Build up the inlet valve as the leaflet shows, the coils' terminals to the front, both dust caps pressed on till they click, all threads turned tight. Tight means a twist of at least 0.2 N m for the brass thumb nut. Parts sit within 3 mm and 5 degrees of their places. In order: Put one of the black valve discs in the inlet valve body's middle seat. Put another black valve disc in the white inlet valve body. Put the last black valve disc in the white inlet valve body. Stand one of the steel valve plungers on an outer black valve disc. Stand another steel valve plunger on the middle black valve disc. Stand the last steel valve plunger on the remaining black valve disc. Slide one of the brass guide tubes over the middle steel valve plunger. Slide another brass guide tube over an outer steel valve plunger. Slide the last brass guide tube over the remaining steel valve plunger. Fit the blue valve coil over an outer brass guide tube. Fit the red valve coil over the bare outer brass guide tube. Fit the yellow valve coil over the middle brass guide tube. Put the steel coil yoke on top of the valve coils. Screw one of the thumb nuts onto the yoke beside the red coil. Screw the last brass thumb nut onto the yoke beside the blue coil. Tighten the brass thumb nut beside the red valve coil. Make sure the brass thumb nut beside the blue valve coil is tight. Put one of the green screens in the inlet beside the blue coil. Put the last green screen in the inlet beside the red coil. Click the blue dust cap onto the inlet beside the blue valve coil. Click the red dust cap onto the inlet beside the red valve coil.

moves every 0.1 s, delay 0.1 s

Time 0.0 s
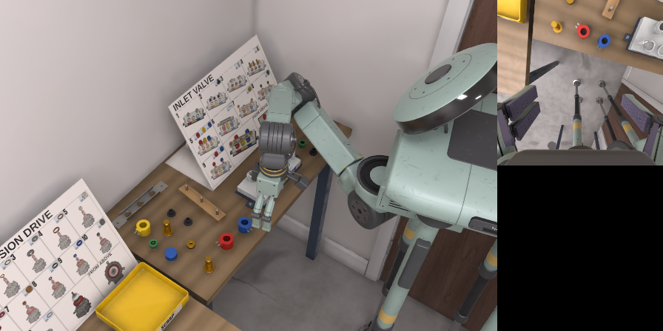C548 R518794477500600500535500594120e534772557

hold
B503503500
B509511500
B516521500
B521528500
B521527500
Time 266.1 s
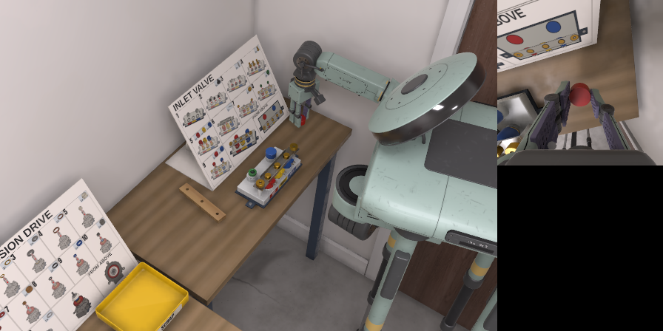C548 R545835600500600501578499563032e622790555

R469489455499493500500
R469489455499493500500
R470490457499494500500
R469490456499494500500
R468489455499493500500
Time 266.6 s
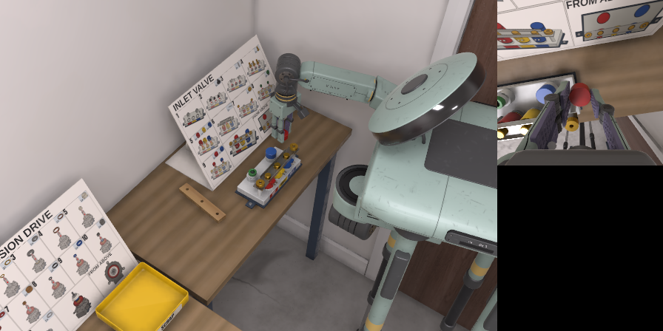C548 R529830577500600500570499571032e617786558

R469489455499493501500
R470490456499493501500
R470491457500494500500
R473494461500494500500e471486507
R477499467499495500500
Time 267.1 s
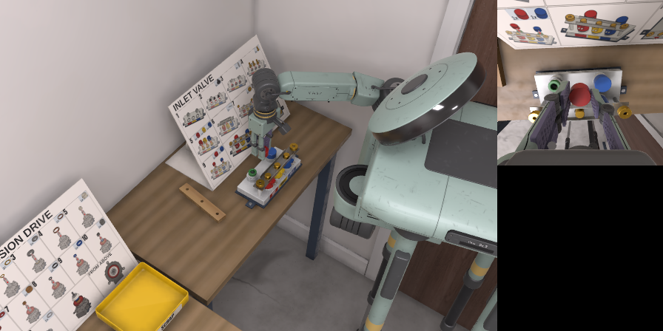C548 R514825555501600501561499579032e603780563

R484509477499496501500
R490518486
R496518494
R498512498
R500506500
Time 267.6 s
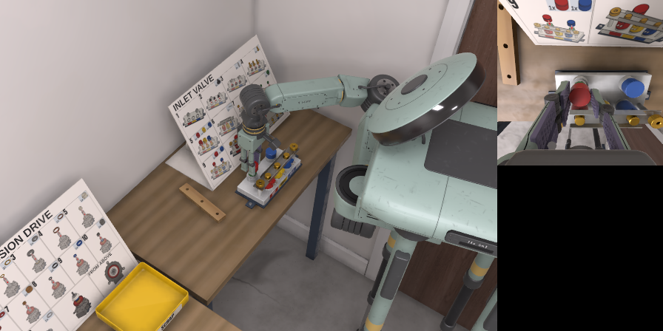C548 R507830546500600500558500582032e595780565

R500504500
hold
hold
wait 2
R501502500
R501504500
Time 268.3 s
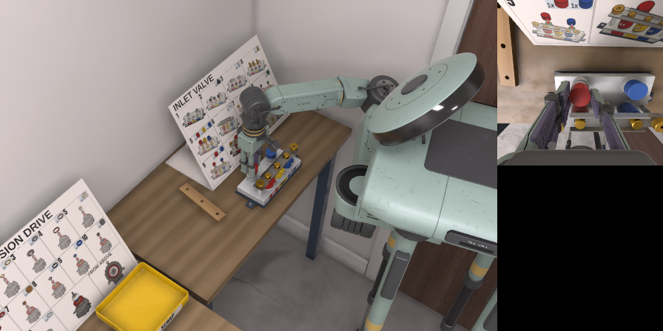C548 R507832546500600500558500582032e595781565

R500505500
R500505500
R500505500
R500505500
R500505501
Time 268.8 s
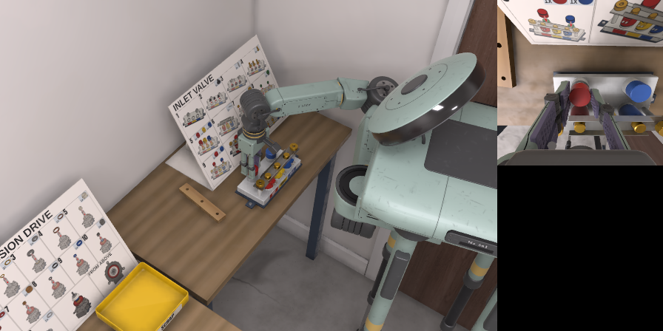C548 R508834546500600500558500582032e595782566

R500506500
R500506500
R500505500
R500505500
R500506500
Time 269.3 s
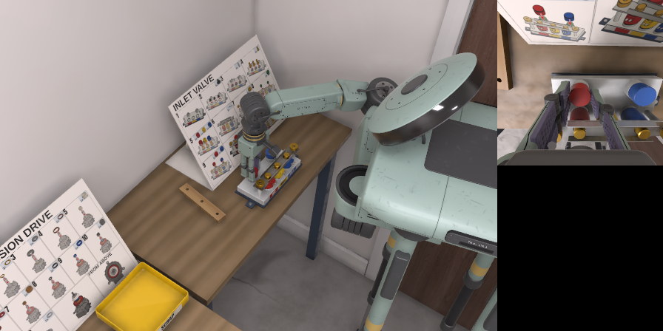C548 R508837546500600500558500582032e596783566

hold
hold
R500501500
R500498500
R500497500
hold
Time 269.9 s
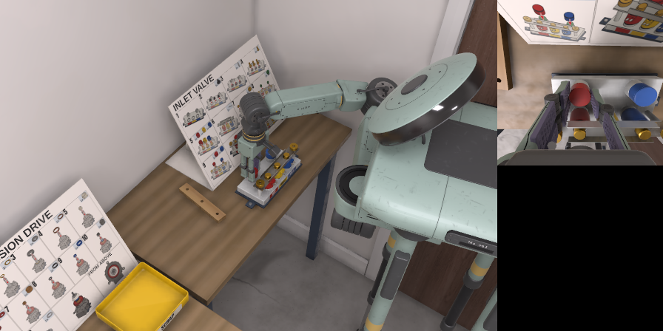C548 R508837546500600500558500582032e595783566

hold
R500500500
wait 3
R500500500500500500510
R500500500500500500508
hold
hold
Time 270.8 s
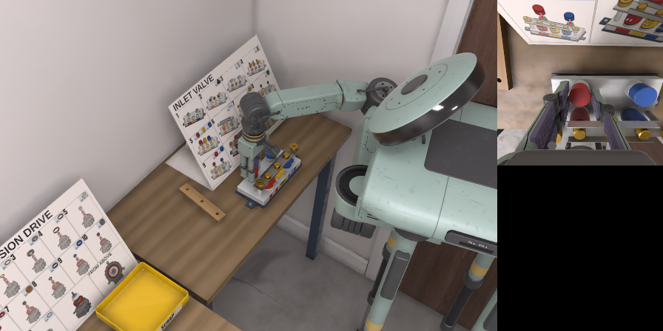C548 R508837546500600500558500582037e595783566

hold
hold
R500491500
R500480500
R501468500
R503460499
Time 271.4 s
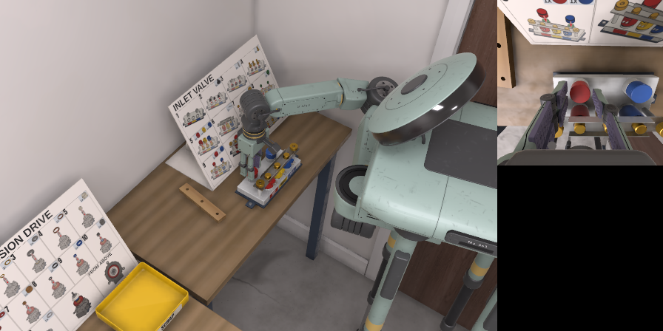C548 R508833546500600500558500582040e595781566

R511456496
R519458492500499499540
R531464488500499499540
R538473485500500499540e532491485
R541479484500500500540e536495483
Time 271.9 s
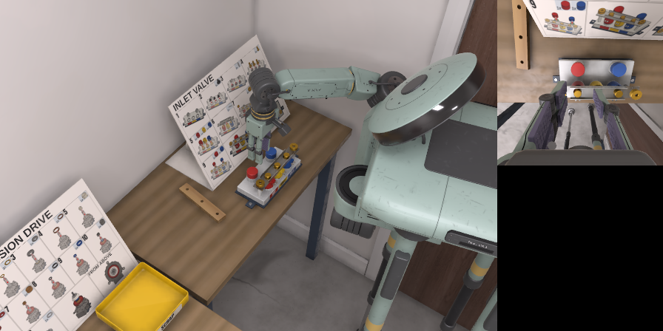C548 R515812543500600500557500582045e600773562

R538482485499500499540e536490479
R530487489499500499540e531487478
R520492492499500499540e521489483
R510496496
R503499499
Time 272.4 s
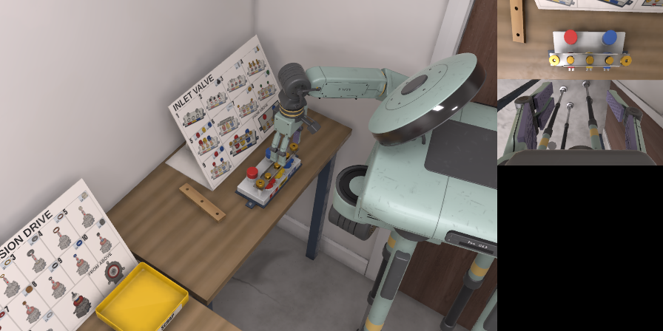C548 R532804536500600500557500582088e617769552

hold
hold
hold
hold
hold
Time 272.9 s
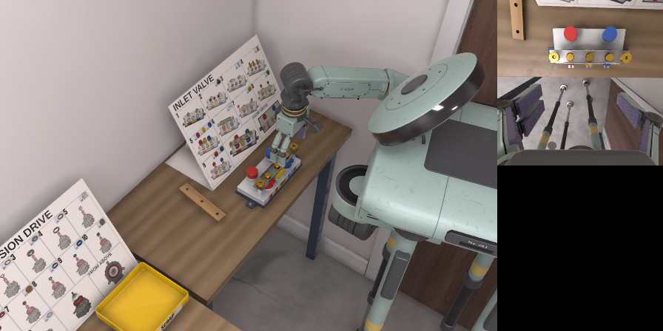C548 R533803536500600500557500582110e618768551

hold
hold
hold
hold
hold
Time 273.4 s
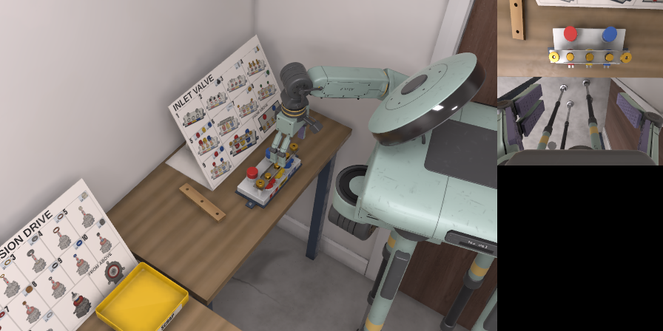C548 R533803536500600500557500582110e618768551

done
